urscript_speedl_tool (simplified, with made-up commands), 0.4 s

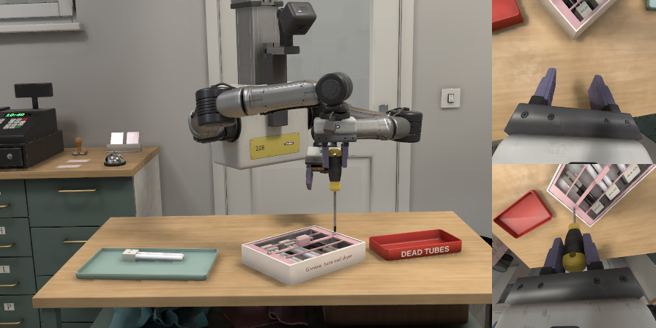R 202 270 1355, 0 100 0, -100 0 7, 31. L 194 370 1553, -19 76 -62, -96 -1 28, 56. Base. Camera 496, -1 19 98, 100 3 0

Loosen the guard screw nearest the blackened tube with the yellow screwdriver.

right: speedl(in_tool([0.002, 0.001, 0.009, 0.00, 0.00, 1.53]), a=5)
right: rq_move(197)
left: speedl(in_tool([0.000, 0.000, 0.000, 0.00, 0.00, 0.00]), a=5)
left: rq_move(102)
set_base([0.000, 0.000, 0.000])
